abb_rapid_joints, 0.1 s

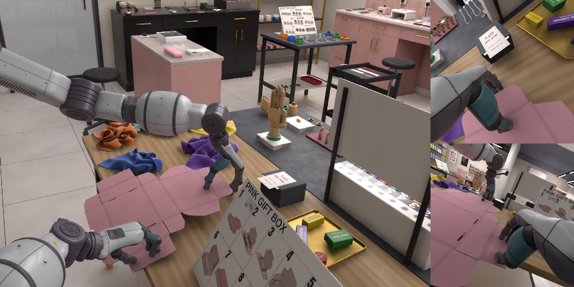R joints 0 58 -44 124 -32 -44 94, 448 -213 26, 39 19 -90, 92 -2 40, 32, tips 22 33 152, 30 86 154, 6 86 154. L joints 61 6 -55 53 37 -79 36, 789 -31 50, -41 1 -91, -91 2 41, 80, tips 21 -8 153, 30 -108 155, 6 -108 155. Torso joints 566. Base. Camera 223 -1066 794, 42 80 -44, 89 -45 3
T_ROB_R: MoveAbsJ [0.3,57.6,-44.5,124.3,-32.0,-44.1,93.8], vmax, fine, tool0;
T_ROB_R: g_MoveTo 32.1;
T_ROB_R: Set_thumb [22.0,33.2,152.5];
T_ROB_R: Set_index [29.8,85.8,154.1];
T_ROB_R: Set_middle [5.9,85.7,154.2];
T_ROB_L: MoveAbsJ [61.5,5.9,-55.0,53.0,37.1,-78.6,35.8], vmax, fine, tool0;
T_ROB_L: g_MoveTo 79.9;
T_ROB_L: Set_thumb [21.0,-7.9,153.2];
T_ROB_L: Set_index [29.7,-107.9,154.6];
T_ROB_L: Set_middle [5.9,-108.5,154.7];
Set_torso [566.0];
Set_base [0.0,0.0,0.0];

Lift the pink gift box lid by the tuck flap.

T_ROB_R: MoveAbsJ [0.2,57.2,-44.3,123.7,-32.8,-43.7,94.2], vmax, fine, tool0;
T_ROB_R: g_MoveTo 36.4;
T_ROB_R: Set_thumb [21.0,28.3,153.5];
T_ROB_L: MoveAbsJ [59.0,8.5,-55.1,60.5,36.2,-81.3,38.7], vmax, fine, tool0;
T_ROB_L: g_MoveTo 80.1;
T_ROB_L: Set_thumb [21.1,-8.0,153.3];
T_ROB_L: Set_index [29.7,-108.6,154.6];
T_ROB_L: Set_middle [5.9,-108.6,154.7];
Set_base [0.2,0.0,0.0];
